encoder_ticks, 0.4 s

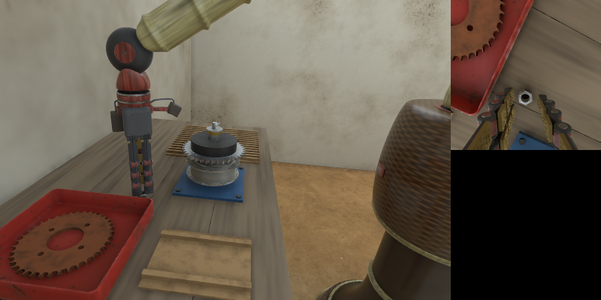R joints -22 63 17 43 0 57 -18, 774 306 45, -1 0 -100, 64 -77 -1, 35. Torso joints 290. Camera 465 744 356, 23 -89 -40, -96 -28 6
1796,2770,2240,2532,2053,2696,1846,35,290

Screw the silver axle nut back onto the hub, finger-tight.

1795,2788,2240,2523,2052,2688,1830,35,290
